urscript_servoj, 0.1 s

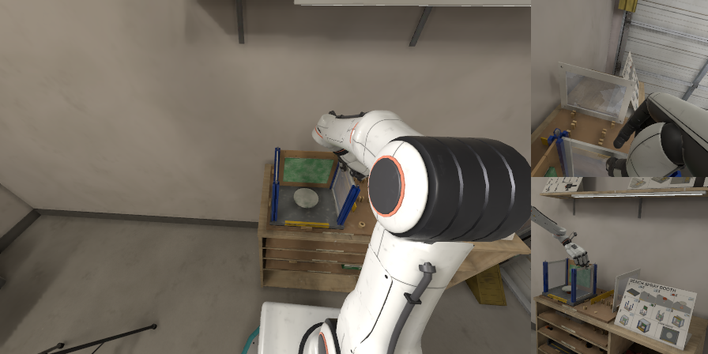R joints -2 12 106 -68 68 114, 653 -133 285, 37 -5 -93, -12 -99 1, 6, tips 21 47 176, 22 86 178, 9 62 102, -14 57 93, -31 56 81. Torso joints 551. Base. Camera 24 163 821, 72 6 -70, 8 -100 0
servoj([-0.0303, 0.2104, 1.8548, -1.1929, 1.1841, 1.9825])
rq_move(244)
set_thumb([0.021, 0.047, 0.176])
set_index([0.022, 0.086, 0.178])
set_middle([0.009, 0.062, 0.102])
set_ring([-0.014, 0.057, 0.093])
set_little([-0.031, 0.056, 0.081])
set_torso([0.551])
set_base([0.000, 0.000, 0.0000])

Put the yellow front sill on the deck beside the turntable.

servoj([-0.0307, 0.1958, 1.8337, -1.1851, 1.2140, 1.9401])
set_middle([0.009, 0.061, 0.104])
set_ring([-0.014, 0.057, 0.094])
set_little([-0.030, 0.056, 0.083])
